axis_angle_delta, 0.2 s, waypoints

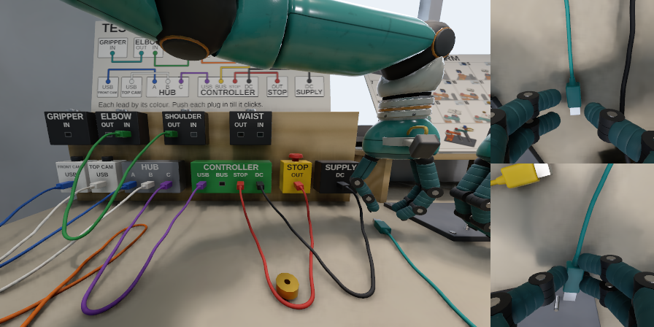R 402 -356 46, 10 0 -99, 18 98 2, 8, tips 0 -12 144, 12 13 146, -12 13 147. L 460 -249 51, 9 -7 -99, 44 90 -2, 20, tips 0 19 145, 12 -18 147, -12 -18 146. Base. Head 0 9. Camera 189 0 170, 99 0 -16, 0 -100 0

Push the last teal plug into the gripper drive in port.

right position: 0.0 0.0 0.0; gripper: 0.0; thumb: 0.0 1.8 -0.9; index: 0.0 -1.4 -0.6; middle: 0.0 -1.6 -0.7
left position: 0.0 0.0 -2.7; rotation: -0.11 -0.21 0.97 0.4; gripper: 2.1; thumb: 0.0 0.0 0.0; index: 0.0 0.0 0.0; middle: 0.0 0.0 0.0
base: 0.0 0.0 0.0
